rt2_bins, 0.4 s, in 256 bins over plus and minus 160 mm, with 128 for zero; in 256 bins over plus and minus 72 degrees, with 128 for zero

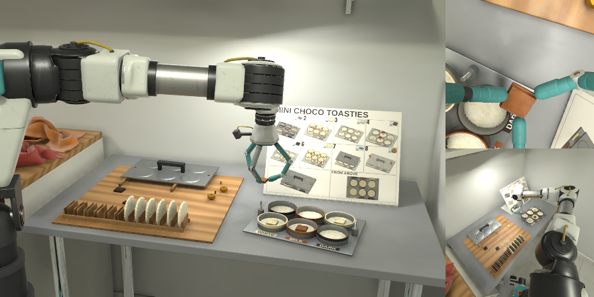R 261 -713 826, 0 1 -100, 75 -66 0, 32, tips 0 -21 166, 21 11 167, -20 11 167. Base. Camera -1042 -249 1421, 92 -24 -32, -25 -97 1

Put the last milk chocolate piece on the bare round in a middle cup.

0 72 76 125 127 128 131 230 128 128 128 128 128 128 128 128 128 128 128 128
